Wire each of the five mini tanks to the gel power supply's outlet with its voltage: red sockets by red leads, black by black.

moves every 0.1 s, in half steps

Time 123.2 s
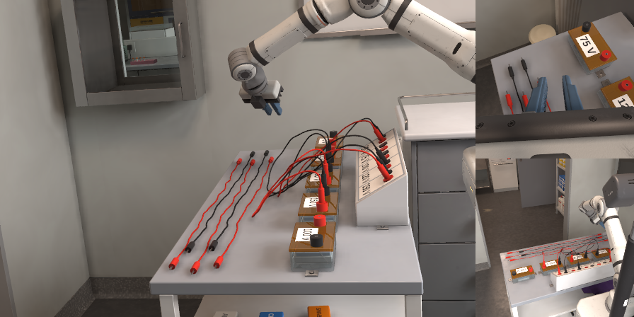C514 R514591723535568565588498453021e574511656

R467588546521470492500
R473598536519472493500
R477596529515476496500
R486584518508484500500
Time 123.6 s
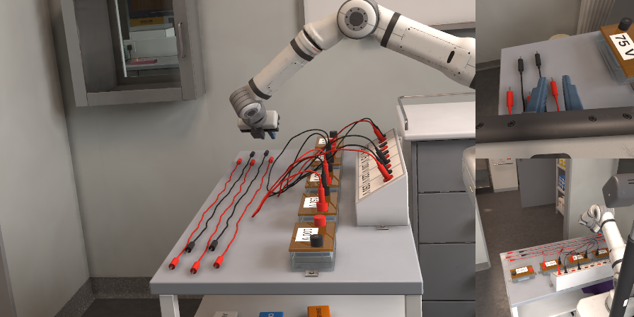C514 R509610731526558577595498469021e567522658

R493564506504492501500
R498534501
R498512499
hold
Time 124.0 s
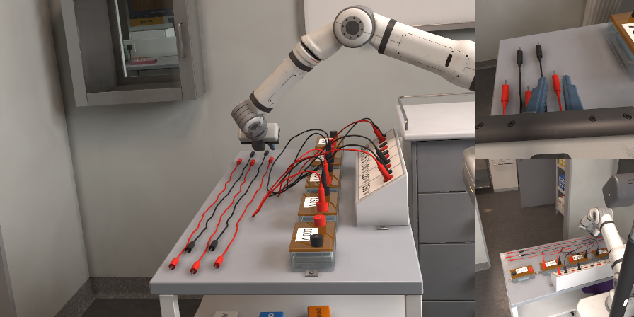C514 R509617731524557579596499471021e565528659

hold
R505514509500492500500
R510528520500486500500
R510536522498486501500
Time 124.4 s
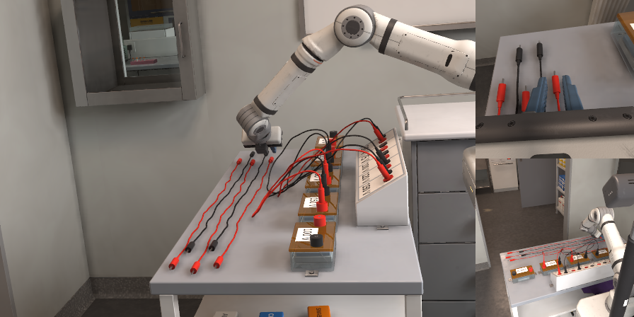C514 R510621734519557580597499477021e565527660

R507538517498490501500
R504534507
R502524501
R500510500
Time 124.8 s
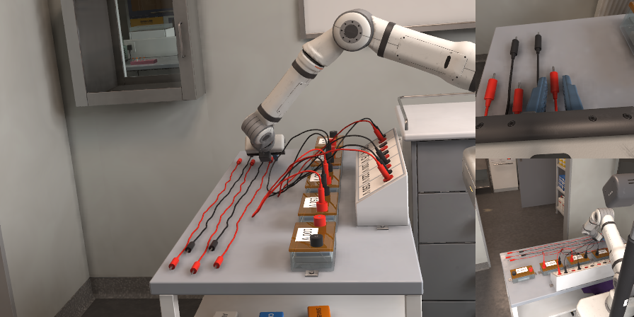C514 R510627735517558580598499480021e565530662

hold
R500500500
R500500500500500500478
hold
hold
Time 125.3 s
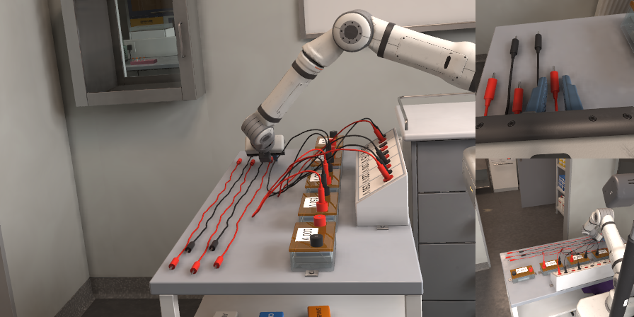C514 R510627735516558580598499480017e565530663

hold
hold
hold
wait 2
R499476496
